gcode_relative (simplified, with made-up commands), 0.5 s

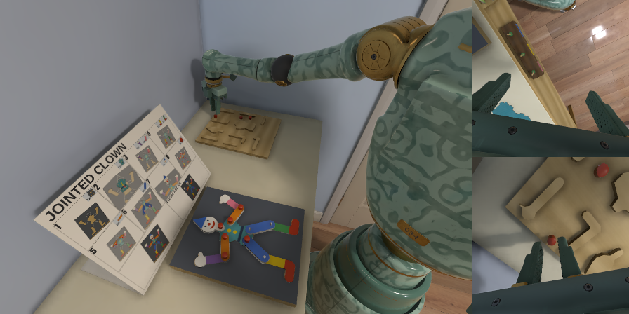R 198 -780 49, 0 0 -100, -15 99 0, 23. L 412 119 178, 0 0 -100, 0 100 0, 110. Base. Camera 596 7 603, -39 -61 -69, -85 53 1

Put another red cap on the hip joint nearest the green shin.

T1 G91 G1 X0.5 Y0.3 Z-5.4
